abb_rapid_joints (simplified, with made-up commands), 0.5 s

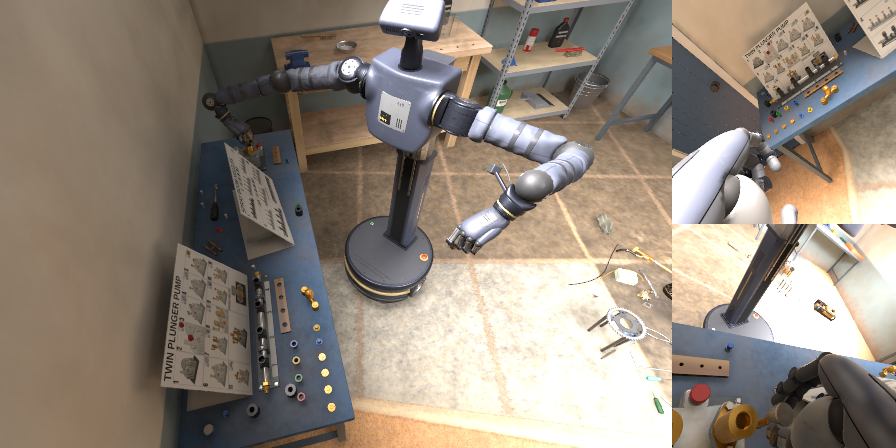R joints 54 68 -51 41 101 -112 -139, 395 -604 965, 0 0 -100, -38 93 0, 17, tips 15 30 124, 24 61 125, 6 63 125, -10 40 63, -21 39 57. L joints 111 99 -94 109 104 -72 -19, 419 460 1154, 0 0 -100, -88 48 0, 23, tips 17 -21 106, 16 -73 108, 6 -44 74, -10 -40 66, -21 -39 60. Torso joints 771. Base. Camera 998 563 1860, -45 -45 -77, -68 73 -4
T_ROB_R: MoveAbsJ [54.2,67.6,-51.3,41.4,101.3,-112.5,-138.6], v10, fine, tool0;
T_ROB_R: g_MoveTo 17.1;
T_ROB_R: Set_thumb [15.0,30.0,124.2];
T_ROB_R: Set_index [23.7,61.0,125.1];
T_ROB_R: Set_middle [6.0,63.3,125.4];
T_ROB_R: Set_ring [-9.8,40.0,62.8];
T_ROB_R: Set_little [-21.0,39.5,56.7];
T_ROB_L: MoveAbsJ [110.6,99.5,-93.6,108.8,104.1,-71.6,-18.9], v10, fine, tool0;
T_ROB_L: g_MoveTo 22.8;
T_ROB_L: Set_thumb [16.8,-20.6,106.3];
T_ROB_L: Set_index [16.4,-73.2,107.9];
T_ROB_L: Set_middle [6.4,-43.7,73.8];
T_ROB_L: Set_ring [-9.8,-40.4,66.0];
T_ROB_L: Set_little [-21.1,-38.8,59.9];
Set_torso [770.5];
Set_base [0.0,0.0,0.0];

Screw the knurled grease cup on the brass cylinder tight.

T_ROB_R: MoveAbsJ [48.2,71.4,-47.2,45.0,109.2,-105.5,-125.3], v50, fine, tool0;
T_ROB_R: g_MoveTo 2.4;
T_ROB_R: Set_thumb [16.9,51.2,117.3];
T_ROB_R: Set_index [21.9,50.9,121.6];
T_ROB_R: Set_middle [5.8,53.3,121.5];
T_ROB_R: Set_ring [-9.7,40.5,57.6];
T_ROB_R: Set_little [-21.0,40.0,53.1];
T_ROB_L: MoveAbsJ [110.6,99.5,-93.6,108.8,104.0,-71.6,-18.8], v10, fine, tool0;
T_ROB_L: g_MoveTo 22.9;
T_ROB_L: Set_thumb [16.9,-20.7,106.3];
T_ROB_L: Set_index [16.3,-72.7,107.6];
T_ROB_L: Set_ring [-9.8,-40.4,65.7];
T_ROB_L: Set_little [-20.9,-38.7,59.9];
Set_base [-0.1,0.0,0.0];
